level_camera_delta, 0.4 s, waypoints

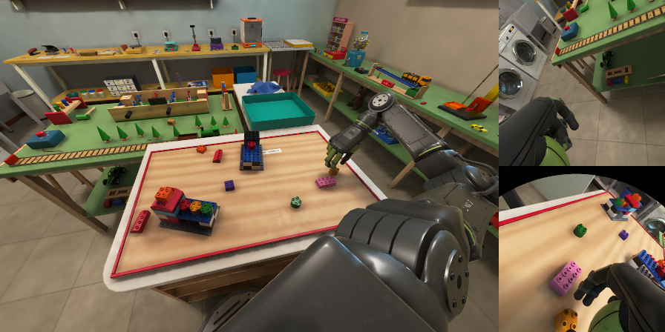R 323 426 435, 0 100 0, -91 0 -41, 38, tips 15 20 124, 24 73 125, 6 73 125, -10 40 66, -22 39 59. L -612 355 128, 3 100 -3, 71 -4 -70, 33, tips 15 -14 110, 15 -80 111, 6 -44 74, -10 -41 66, -22 -40 59. Base. Head -36 45. Camera 486, 0 71 71, 100 0 0

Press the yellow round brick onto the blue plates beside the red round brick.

R500527499500500501505t500497500i500503500m500503500r500500500l500500500 L500500500500500500501t500500500i500499500m500500500r500500499l500500500
